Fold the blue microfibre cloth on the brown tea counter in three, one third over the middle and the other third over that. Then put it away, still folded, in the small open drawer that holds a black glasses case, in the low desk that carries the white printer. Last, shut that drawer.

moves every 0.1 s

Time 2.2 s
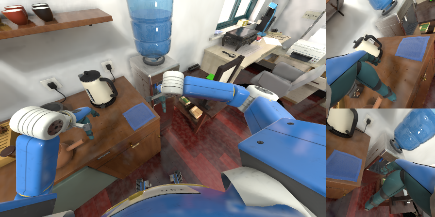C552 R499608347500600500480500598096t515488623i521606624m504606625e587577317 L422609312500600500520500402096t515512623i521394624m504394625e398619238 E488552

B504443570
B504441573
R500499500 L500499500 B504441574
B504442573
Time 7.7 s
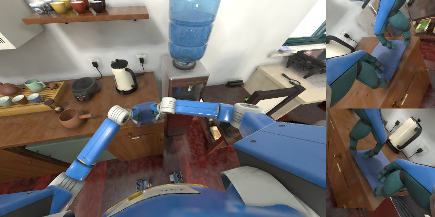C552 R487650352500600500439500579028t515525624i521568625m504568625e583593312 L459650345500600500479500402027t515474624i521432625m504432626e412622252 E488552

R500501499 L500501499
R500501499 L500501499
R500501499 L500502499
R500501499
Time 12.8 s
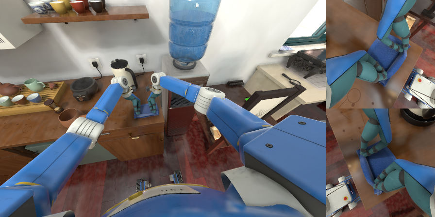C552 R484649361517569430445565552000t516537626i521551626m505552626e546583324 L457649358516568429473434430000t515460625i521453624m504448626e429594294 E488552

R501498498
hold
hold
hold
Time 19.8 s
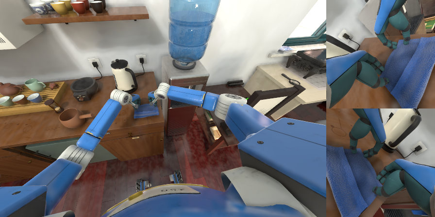C552 R482652381500600500441500581022t515527624i521565626m504564625e568588321 L453652375500600500475500403022t515472625i521434625m504435626e417612275 E488552

Rt500505500i500494500m500495500 L500503499t500495500i500504500m500506500
R500503500i500494500m500495500 Lt500495500i500505500m500506500
Rt501505500i500494500m500495500 L500503499t500495500i500505500m500506500
R500503500t501505500i500493499m500495500 L500503499t500494500i500505500m500506500
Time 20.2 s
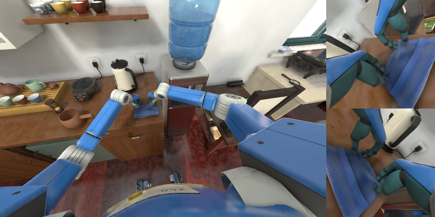C552 R481652381500600500441500581013t515532625i522560626m504558625e568588321 L454652375500600500475500403013t515468625i521438626m504442626e417612275 E488552

Rt501505500i500493499m500495500 L500503499t501494500i500506500m500506500
R500502499t500505500i499493500m500495500 Lt501494500i500506500m500506500
Rt500506500i499494500m500494500 L500503500t501494499i500507499m500507499
Rt500507500i500492499m500494500 Lt500494499i500507499m500507499
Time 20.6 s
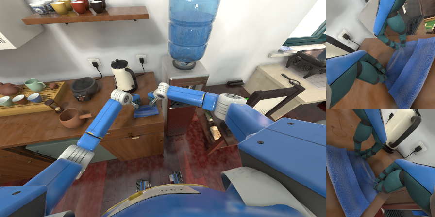C552 R481652381500600500441500581004t515535625i521554627m504554626e567588321 L454652375500600500475500403001t515463625i522444626m504448626e418612275 E488552

Rt500507499i500492498m500493499 L499503499t500494500i500507500m500506499
Rt500509498i499492498m500495498 Lt500499500i499506500
Rt502520493i498486494m501491495 Lt500499499i499507498m501503498
Rt503530487i497479490m501488493 Lt501490497m501506497
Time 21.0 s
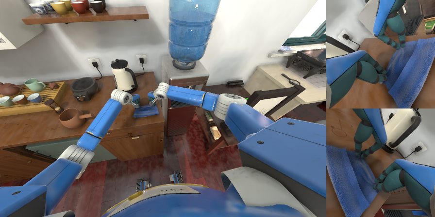C552 R481652381500600500441500581001t515536626i522550625m503552627e567588321 L454652375500600501475501403000t515464625i521450626m504450626e418612275 E488552

Rt504534485i497478490m502487493 Lt502478493i499511495m501509496
Lt503468487i498517492m501512494
R501503500 Lt504466485i498518491m501513493
Rm498489494 Lt504466485i497519491
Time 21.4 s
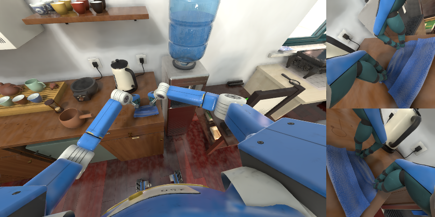C552 R481652381500600500441500581000t516537625i522550626m508551626e567588321 L454652375500600500475500403000t515461625i521449626m505451627e418612275 E488552

R501501499502500500500 L499501498501500500500
R501497497505500500500 L500497497504500501500
R501492495509500501500 L501492495508500502500
R502487492513500502500 L502486493512500502500
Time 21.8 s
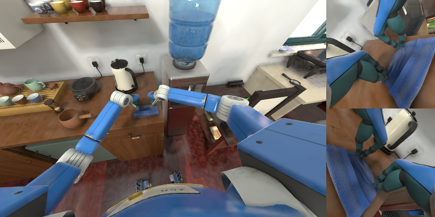C552 R482650379499600509441492581000t515537625i522550625m505550626e570589319 L454650373498600508475508403000t516461626i522450626m507451627e417613271 E488552

R502484489515500503500t504532485 L502484489515500503500
R502484486516500503500 L502484487516500503500
R502486486517500503500 L502487486517500503500
R502490486517500504500 L503490486517500503500
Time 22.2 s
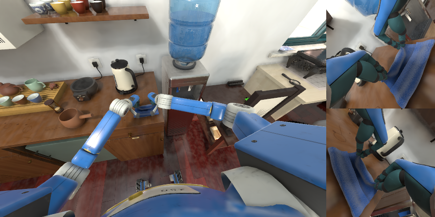C552 R482644376495595529442473577000t515537625i522550626m505550626e577594314 L455644370495596529475526407000t516461625i522449626m507451627e415619261 E488552

R503494485517500504500e511519481 L503493486517500503500
R503496484517500503500 L503496485517500503500
R503499483517500503500 L503499484516500503500
R503502483517500503500 L504502483516500503500
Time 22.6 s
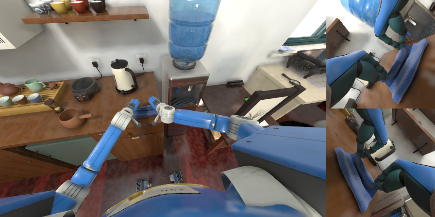C552 R483643370490584554444450566000t515538625i522550626m505550626e582603304 L456643364490584553473549417000t516461625i522449626m507451627e417625246 E488552

R503505484515500503500 L503505483515500503500
R503507484513500502500 L503508484513500503500
R503509485511500502500 L502509486511500503500
R502508488508500502500 L502508488509500502500
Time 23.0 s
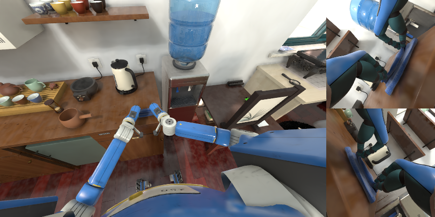C552 R484646364487572568446438557000t515538625i522550626m505550626e583612294 L457646359487573567471562427000t516460625i522449626m507451627e425630233 E488552

R501506492506500501500 L502506491506500501500
hold
hold
hold
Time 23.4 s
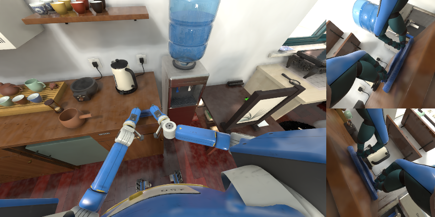C552 R485647363487570571446435554000t515538625i522550626m505550626e583614290 L457647358486570570470564430000t516460625i522449626m507451627e430632228 E488552

hold
L500499499
hold
R500498499
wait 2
R500497498496500499500t504531486e502494507 L500497498496500499500
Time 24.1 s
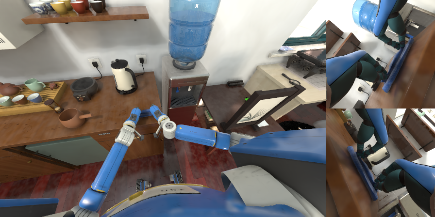C552 R485647363487570570446436555000t515538625i522550626m505550626e583614290 L457647357487571569470564429000t516460625i522449626m507451627e430632228 E488552

R500496497491500498500t503522491i498488495m500496496e503490512 L500496497491500498500t502478490i497512494m498506495
R500496496487500498500t501504497i499504499m499508499e503487515 L500496497487500497500t500497497i499495500m498493499
R500496496484500497500t500491499i499514500m499514500 L501496497485500497500t500511499i499491499m499484499
R500495496483500497500t501488500i499516500m500515500 L501496496483500497500t501514499i500485500m499484499
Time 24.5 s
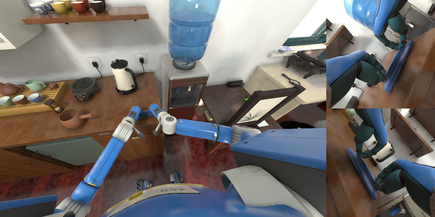C552 R485646361490583554444450566009t515535624i521558625m504560625e584609296 L458647356490583554473550418007t515464624i521443625m505441625e421629234 E488552

R501496495483500497500t501487500i500515499 L501496495482500497500t500515500i500486499m499488499
R501496495483500497500t500494501i500506500m500504500 L501495495483500496500t500506500i500492500m499495500
R501495496482500496500t500499500i500501500 L501495496483500496500i500498500m500499501e488490525
R500495496483500496500i500498500 L501496496483500497500
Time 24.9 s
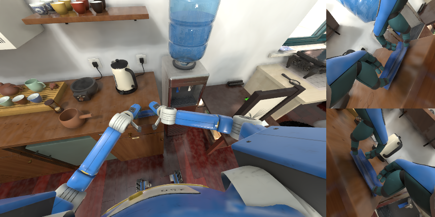C552 R485646359494594535443468575027t515526625i521568625m504567625e584602304 L458646354494594534475532409026t515474624i521433625m504433625e415625244 E488552

R500496495483500497500 L500496496483500497500i500501500m500501500
R501497495482500497500 L501496496483500497500
R501496496483500497500 L501496496483500497500
R501496496486500497500 L501497497486500497500
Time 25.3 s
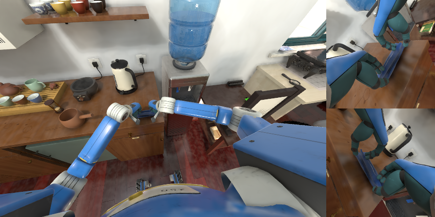C552 R486645356498599511442490581025t515527624i521567625m504567625e582596310 L459645351498599510476509403025t515473624i521433625m504434625e414622254 E488552

R500497497489500498500e496489510 L501497498489500497500
R500498498493500499500
L500497498498500500500
hold
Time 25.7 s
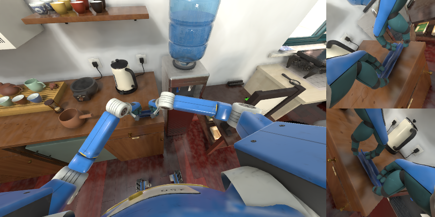C552 R486645355500600499441501581025t515527624i521566625m504567625e581593313 L459645350500600500476500403025t515473624i521433625m504434625e414620257 E488552

hold
hold
R500493499 L500495500t500507500i500493500m500493500
R500486499 L500490500t500518500i500481500m500485500
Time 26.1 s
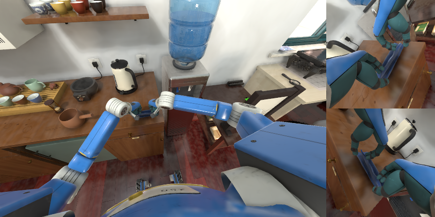C552 R486643355500600500441500581025t515527624i521566625m504567625e581593313 L459644350500600499476499403032t515477624i521430625m504430625e414620258 E488552

R500479499 L501485500t500525500i500475500m500479500
R501476499 L502483500t500520500i500481500m500482500
R506472499501501500500 L503487501500497500500m500487500
R513470499501502500500 L504493502500495500500
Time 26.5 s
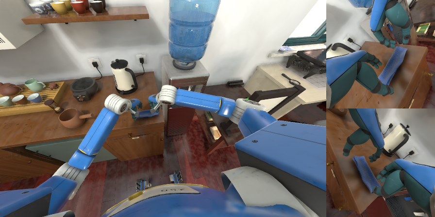C552 R488633355500600501442500582025t515527624i521566625m504567625e583589314 L460639351500600499478499402076t515499624i521407626m504409626e415619260 E488552

R521468500501503501500 L506495503500494500500
R528467500501504501500 L506495503500494500500
R531467499501504500500e526478496 L505497503500494500500
R531467499501504500500 L506498504501494500500
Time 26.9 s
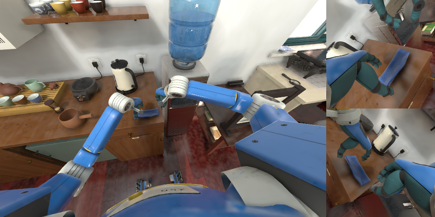C552 R497621355499600502446498584025t515527624i521566625m504567625e592582313 L462638352500600499486499401078t515500624i521407625m504407626e418619262 E488552

R530466500501504500500 L505499504501494500500
R530467499501504500500 L505499503500495500500
R530467499501505501500 L506499503500495500500
R530467499501505501500 L505499503500494500500
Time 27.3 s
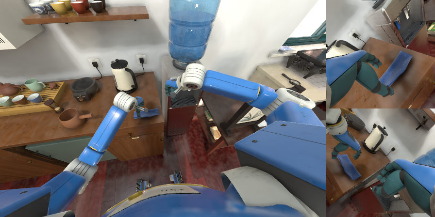C552 R512606356498600504453495588025t515527624i521566625m504567625e603573309 L465638355500600500495500400078t515500624i521407625m504407626e421620264 E488552

R530467500501504500500 L505499503500494500500
R530466500501504500500 L505498503500494500500
R529467499501504500500 L505499504500494500500e505498507
R529467499501505500500 L505499504500494500500e501496508
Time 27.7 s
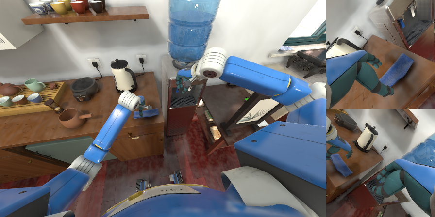C552 R523594356498600506457494590025t515527624i521566625m504567625e612562303 L467638356500600499503499400078t515500624i521407625m504407626e424619267 E488552

R530467500501505500500 L505499503501495500500e500495509
R529467499501504500500 L505498503501495500500e500495508
R529466499501504501500 L504499503500494500500e501495509
R529467499501504501500 L504499503500495500500e501494509
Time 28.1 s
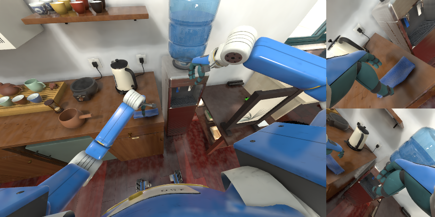C552 R536580356497600507463492593025t515527624i521566625m504567625e620550293 L469638358500600500511500401078t515500624i521407625m504407626e424617270 E488552

R530467500501505500500 L504499502500496500500e500494508
R528468499501504500500 L503499502500496500500e500495507
R524471499501504500500 L502499502500496500500e502497506
R518478499501503500500 L502499501500497500500
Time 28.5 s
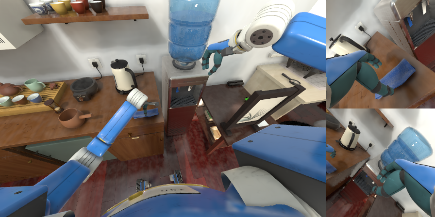C552 R549566357497600509470490595025t515527624i521566625m504567625e625538283 L471638360500600500518500402078t515500624i521407625m504407626e424615273 E488552

R510487499
hold
hold
hold
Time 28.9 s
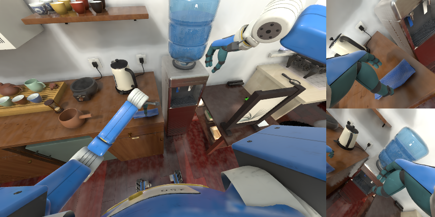C552 R551564357497600509470490595025t515527624i521566625m504567625e625535280 L471638360500600499519500402078t515500624i521407625m504407626e425615273 E488552

hold
hold
R499499498
R499499498
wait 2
L498505499
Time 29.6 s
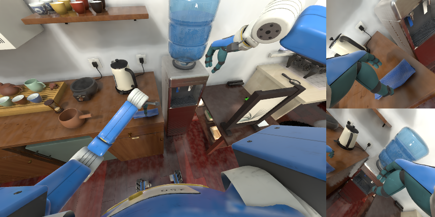C552 R551564357497600509470490595025t515527624i521566625m504567625e625535280 L471638360500600500519500402078t515500624i521407625m504407626e425615273 E488552

L497512499
L496518499500499500500
L497519499
L498518499
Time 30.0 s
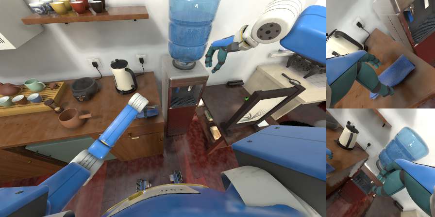C552 R551564357497600509470490595025t515527624i521566625m504567625e625535280 L470645360500600499520499402078t515500624i521407625m504407626e425617271 E488552

L499516498
L499514498
L500510499
L500505499
